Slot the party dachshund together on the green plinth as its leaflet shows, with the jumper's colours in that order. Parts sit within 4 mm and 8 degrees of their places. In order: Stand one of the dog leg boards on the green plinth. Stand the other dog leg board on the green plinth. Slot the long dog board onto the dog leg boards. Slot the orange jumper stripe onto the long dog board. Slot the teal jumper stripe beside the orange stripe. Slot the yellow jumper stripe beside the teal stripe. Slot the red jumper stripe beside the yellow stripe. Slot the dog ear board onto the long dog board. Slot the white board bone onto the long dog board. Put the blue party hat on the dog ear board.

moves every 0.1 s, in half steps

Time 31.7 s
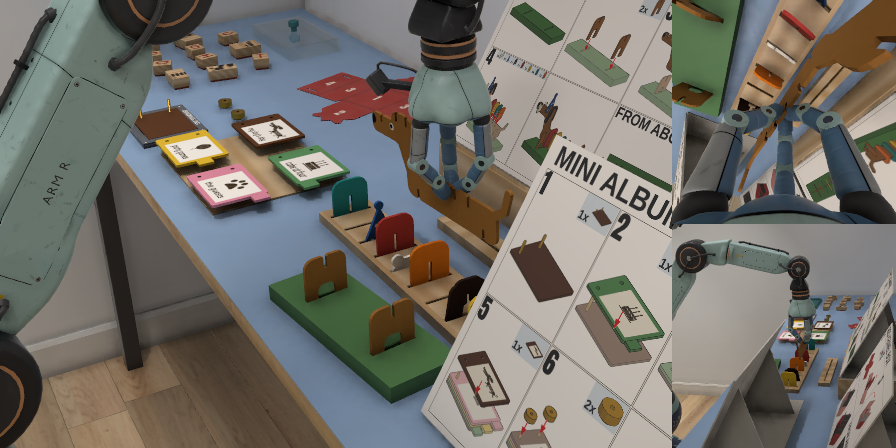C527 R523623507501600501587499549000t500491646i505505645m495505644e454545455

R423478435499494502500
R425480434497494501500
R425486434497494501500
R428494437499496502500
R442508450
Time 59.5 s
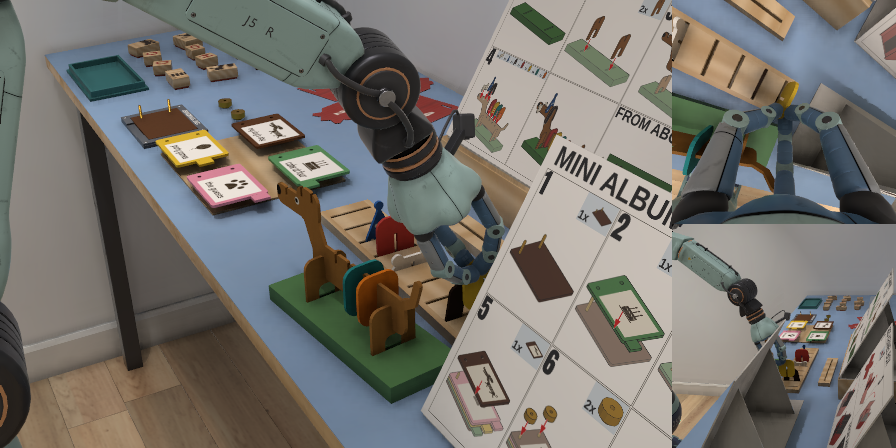C527 R526629475538590519545500411000t500491646i505505645m495505645e432532438

R449424514501494503500
R432436517501492503500
R422448520500492500500
R416458522500492500500i478483481m522483481
R414468523501494503500
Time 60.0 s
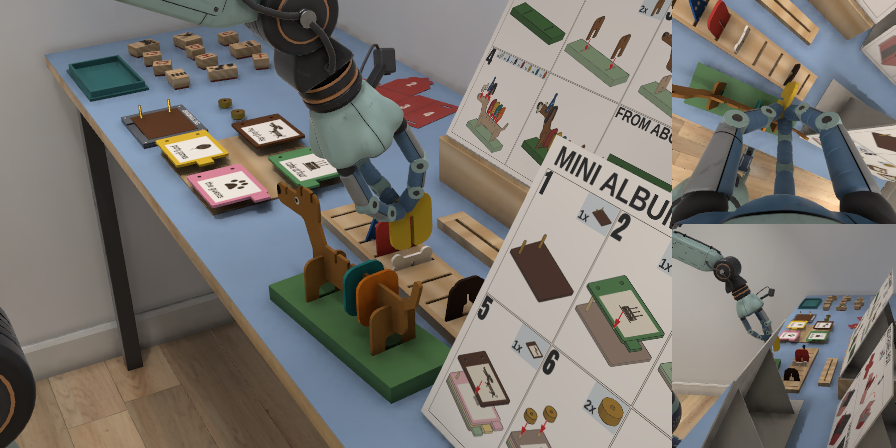C527 R506613480537590522551500414000t500490646i505504645m495504645e413529428

R415480522501494503500
R429500519501494503500
R451522514
R473536510501496503500
R489538504
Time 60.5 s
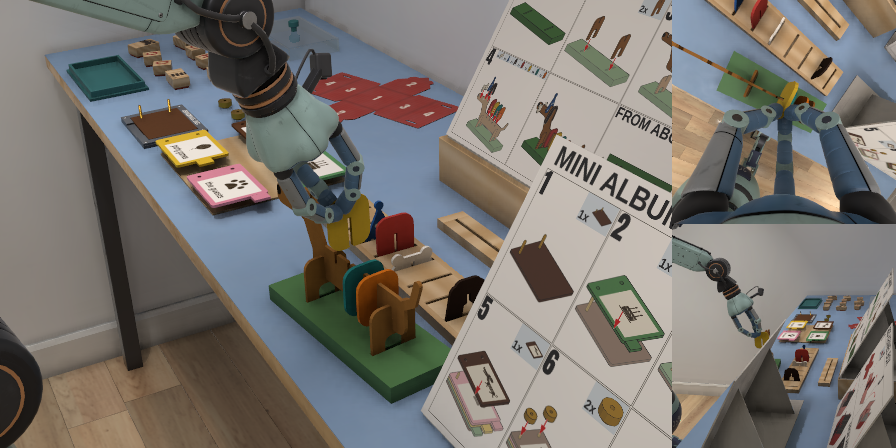C527 R492617484535591524555501416000t500490646i505504645m495504645e406529419

R497528501
Ri479482481
hold
hold
hold
Rm521482481
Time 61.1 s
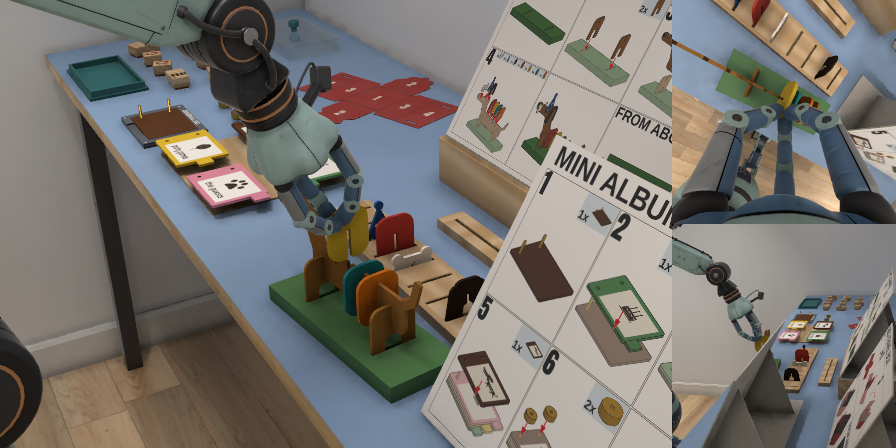C527 R492619484534591524555502416000t500490646i506504645m495504645e407529420

hold
hold
R501504498501502503500
R503508499500504504500
R502512501
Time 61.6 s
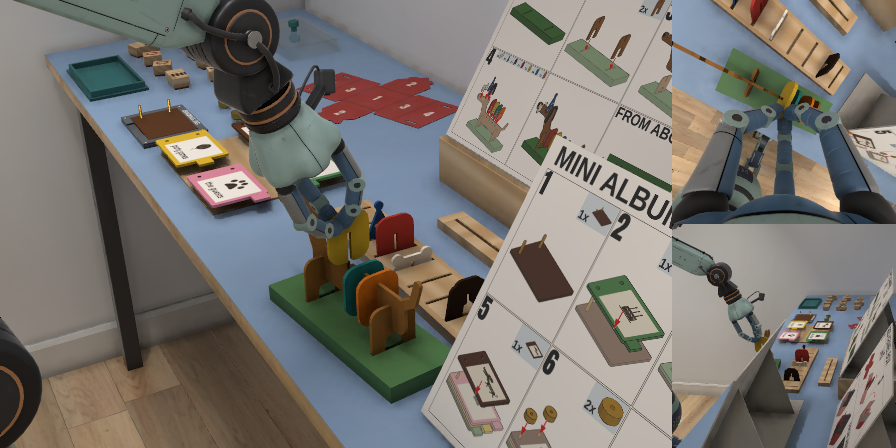C527 R492621484533591524553503415000t500490646i506504645m495504645e407529421

R500516500i480482482m521482482
R500522500
R500530500
R500534500
R500532500
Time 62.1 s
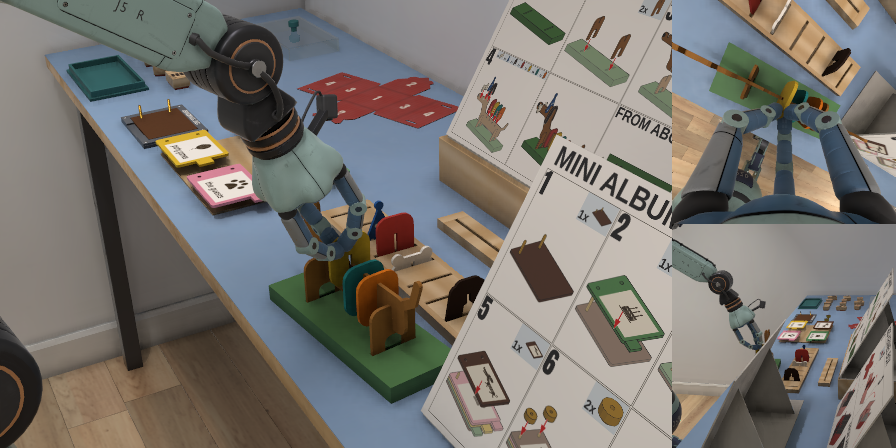C527 R492628484533591524553503415000t500490646i506504645m495504645e410528423

R500532500
R500532500
R500520500t500523485i480482482m520482482
R500510500
hold
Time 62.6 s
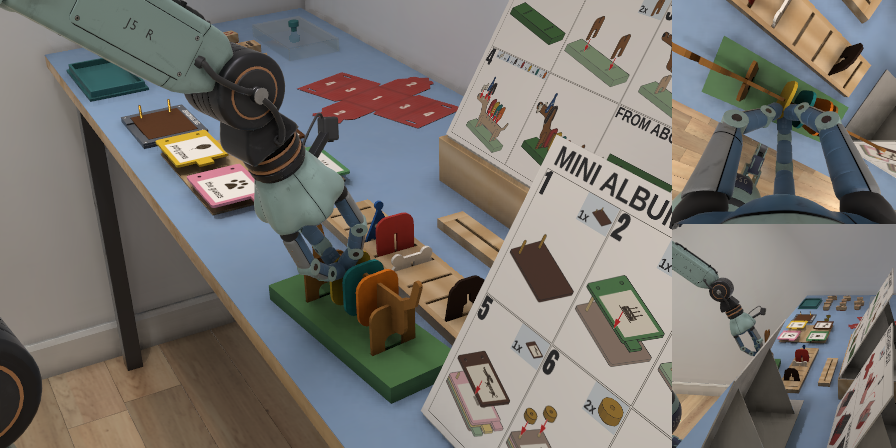C527 R492633484533591524553503415000t500490646i506504645m495504645e413528425

R500502500
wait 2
Rt500512493i490491492m510491492
R501500498t500501500i499500500m501500500
Rt500498500i502501500m498501500
R503498499t500496500i503502500m497502500
R503496499t500494499i507503500m493503500
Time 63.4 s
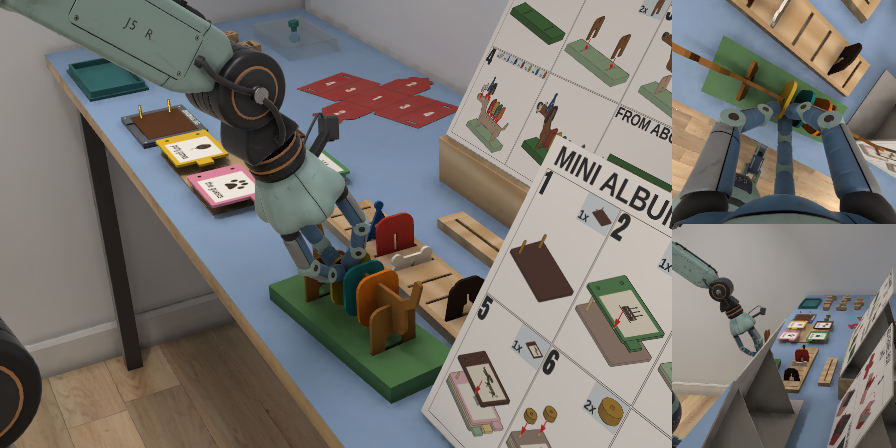C527 R493633483533591524553503415006t500486647i508505646m492506646e413528425

R501492498t500493499m493503500
R498478499t500497500i506503501
R500462500m496502501
R503446508m498501501
R508440521501502498500t500501500
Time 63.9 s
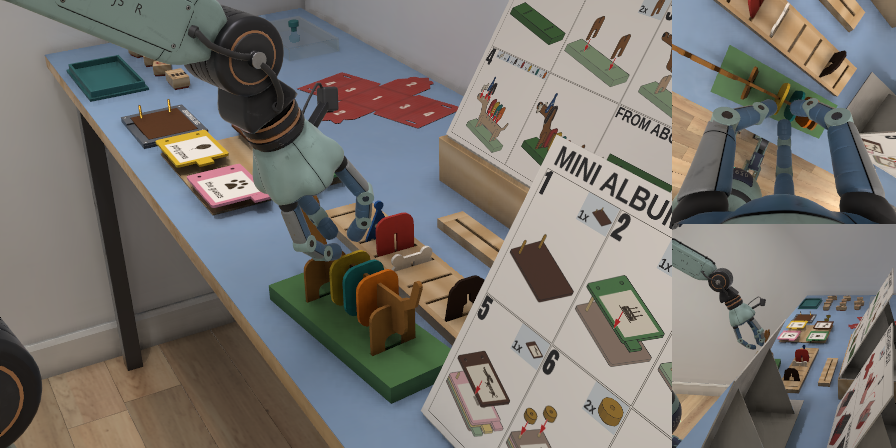C527 R493623484533591524553503415018t500482646i515509646m486509647e410528423

R517452548502504496500
R527474575502506496500
R532496591500506496500
R533508598500506496500
R532520597503506495500
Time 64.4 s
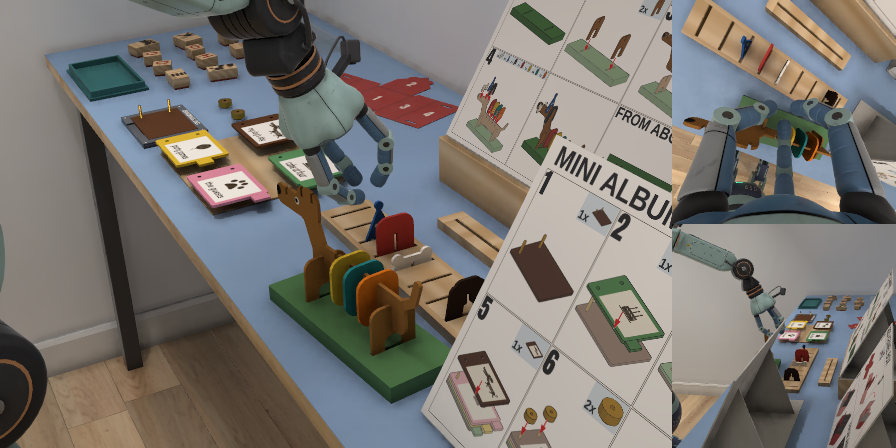C527 R501619506538590521548501412018t500482646i515509647m485509647e423529430

R530530592503506495500
R526546576503506495500
R521556559503506495500
R511552532
R502540510
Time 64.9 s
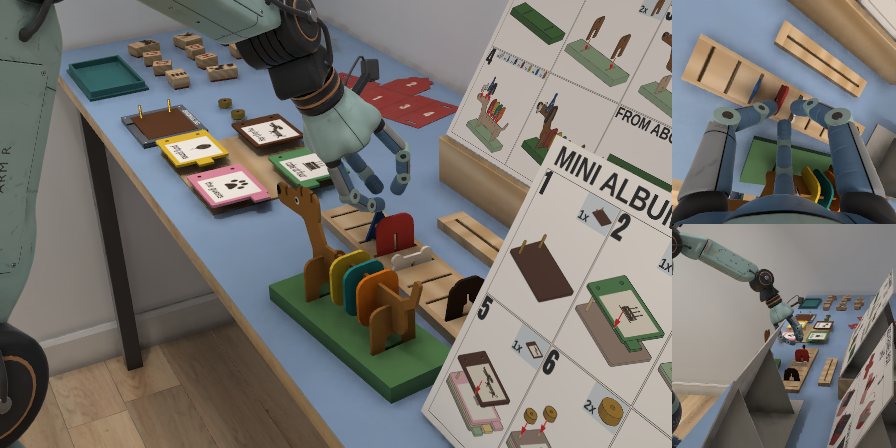C527 R506632522542588520544500410018t500482646i515509647m485509647e436534446

R498522499
hold
hold
hold
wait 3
R501514498t500499500i502501500m498501500
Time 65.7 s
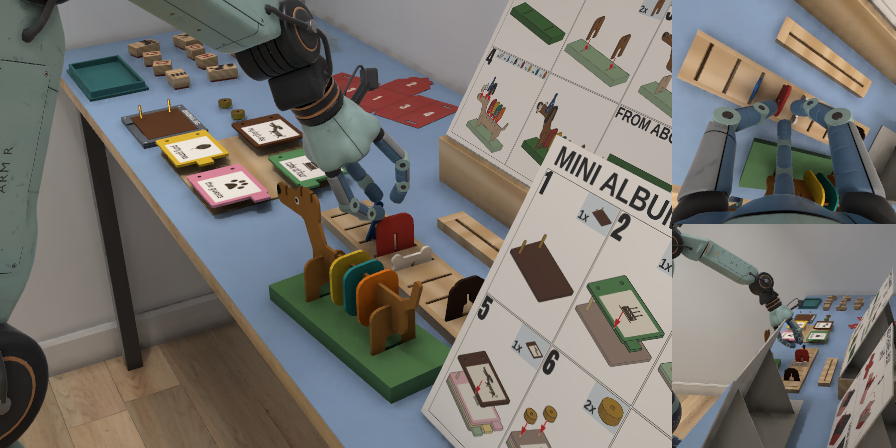C527 R506634522542588521544500410018t500482646i515509647m485509647e436535447

R502526496
R501530498
R499526497t500499500m499500500
R498522499
R500516500
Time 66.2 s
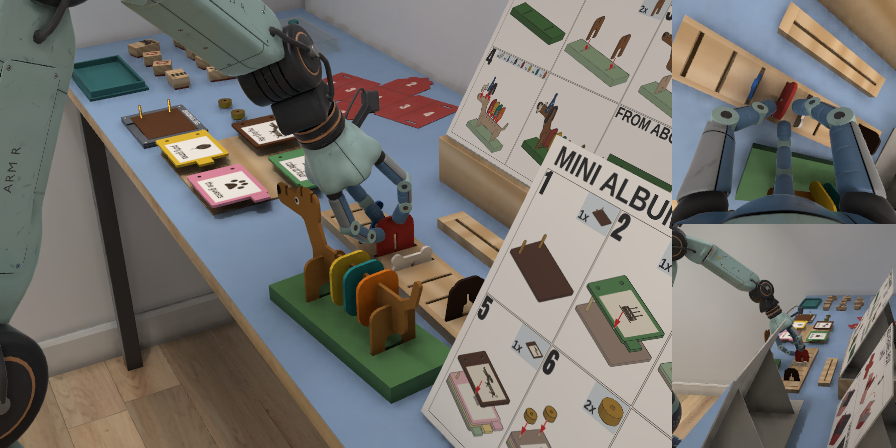C527 R506641521542588521544500410022t500481646i517510647m483510647e438536450

hold
hold
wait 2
Rt500505500i496498500m505497500
hold
Ri496497500
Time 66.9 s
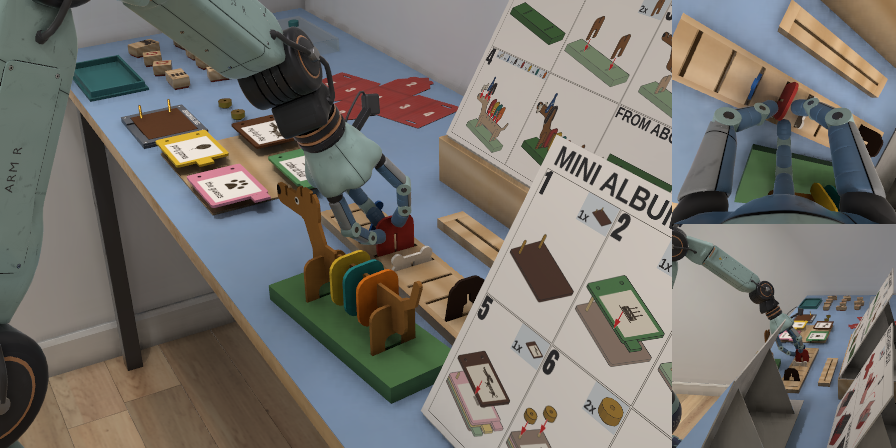C527 R506641521542588521544500410016t500484646i514509647m486508647e439536450

Rt500505500i496497500m505497500
Rt500505500i496497500m505497500
Ri495498500m505497500
Rt500499500i495497500m501499500
Ri495497499
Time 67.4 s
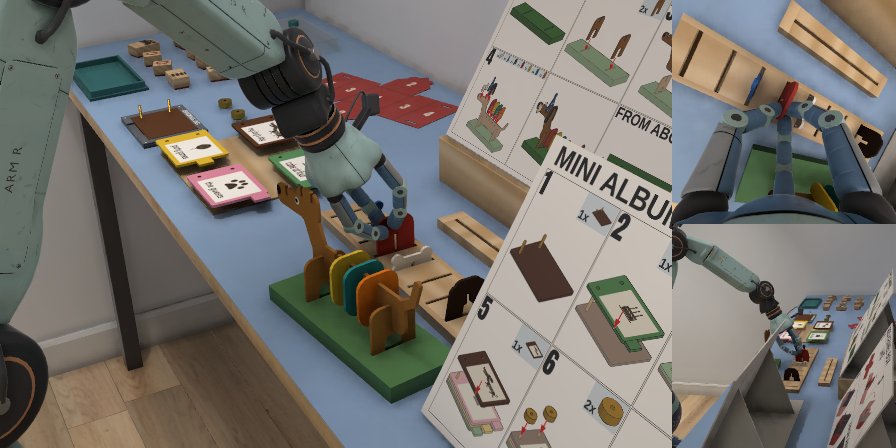C527 R506641521542588521544500410006t500488647i509506647m491506648e439536450

Rt500500499i495496499m500500499
Rt500507497i494496496m508495496
Rt500516493i486491490m518489489
Rt500522487i478486481m526485480
R500498500t500523486i476485479m525484479
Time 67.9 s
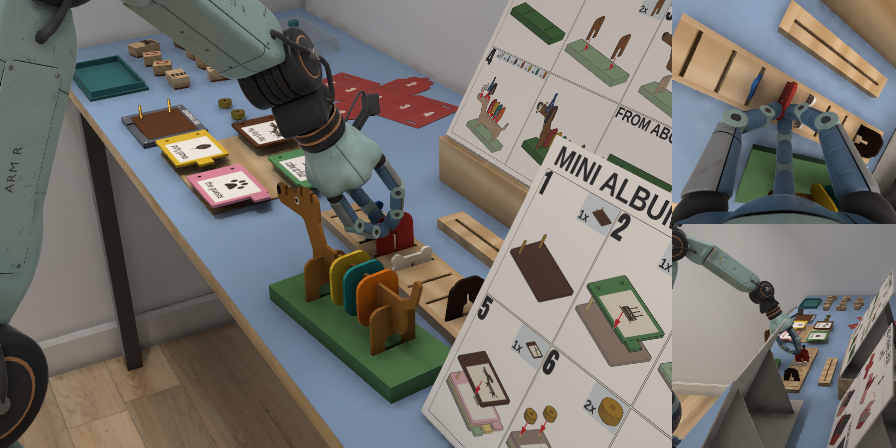C527 R506641521542588521544500410000t500489646i506504646m495504646e439536450

R500488500m525484479
R500476500i475485479
R499460497t500521487
R497446492500498500500
R490432480500496500500
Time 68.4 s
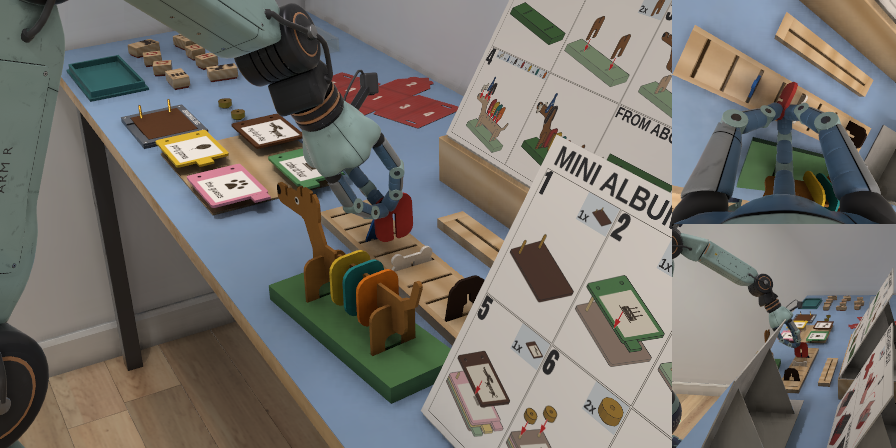C527 R505633520542588521544500410000t500490646i505504646m495504646e435534446

R480426464500494500500
R470430446500494500500
R465442435499494502500
R461452428501492503500
R459460423501492503500
